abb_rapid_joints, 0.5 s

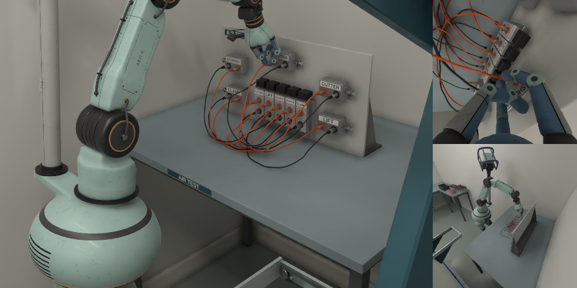R joints -5 17 82 -3 49 4, 600 46 262, 39 1 -92, 92 4 39, 16, tips 0 28 100, 10 -3 141, -9 -3 141. Torso joints 249. Base. Camera -644 -1115 778, 59 68 -43, 74 -67 -4
MoveAbsJ [-5.1,16.6,82.4,-2.9,49.0,4.3], vmax, fine, tool0;
g_MoveTo 16.0;
Set_thumb [0.0,28.2,99.5];
Set_index [9.5,-3.4,141.2];
Set_middle [-9.1,-3.5,141.2];
Set_torso [249.3];
Set_base [0.0,0.0,0.0];

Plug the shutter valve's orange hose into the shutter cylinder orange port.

MoveAbsJ [-5.1,16.5,83.7,-2.9,44.0,4.4], vmax, fine, tool0;
g_MoveTo 3.4;
Set_thumb [0.0,28.2,101.5];
Set_index [-2.9,0.4,136.3];
Set_middle [1.9,0.0,137.1];
